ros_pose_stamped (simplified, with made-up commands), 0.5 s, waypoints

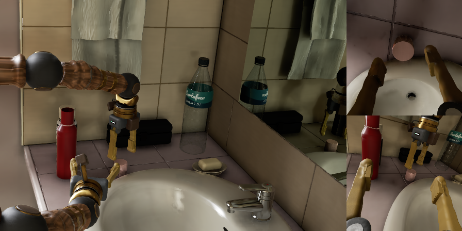R 496 231 133, 18 98 0, 98 -18 -3, 95. L 590 428 78, -1 0 -100, 79 61 0, 65. Camera 403 -939 790, 22 90 -39, 98 -19 10
right_pose: {position: {x: 0.4956, y: 0.2312, z: 0.1327}, orientation: {x: -0.551, y: -0.445, z: -0.537, w: 0.459}}
right_gripper: {position: 0.0945}
left_pose: {position: {x: 0.5899, y: 0.4278, z: 0.0781}, orientation: {x: -0.441, y: -0.897, z: 0.001, w: 0.003}}
left_gripper: {position: 0.0652}

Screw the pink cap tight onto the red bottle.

right_pose: {position: {x: 0.4957, y: 0.2311, z: 0.1326}, orientation: {x: -0.551, y: -0.445, z: -0.537, w: 0.459}}
left_pose: {position: {x: 0.5880, y: 0.4279, z: 0.0266}, orientation: {x: -0.439, y: -0.898, z: -0.002, w: -0.001}}
